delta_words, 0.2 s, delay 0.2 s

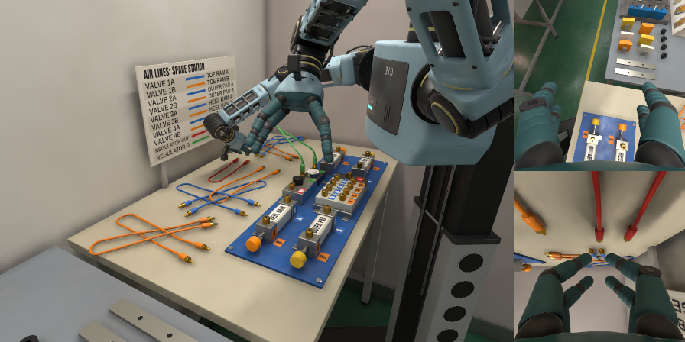R -55 424 1189, 40 62 68, -86 0 51, 18, tips 19 -17 130, 19 16 130, -19 16 130, -19 -17 130. L 53 181 510, -22 77 -60, -94 0 35, 112, tips 19 66 131, 19 -66 131, -19 -66 131, -19 66 131. Base. Camera 495, -1 40 92, 100 2 0

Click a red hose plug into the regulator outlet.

R right 4 down 39 away 9 cw 1 open 3t500498501i500502501m500502501r500498501 L right 0 tipaway 0 B500500500
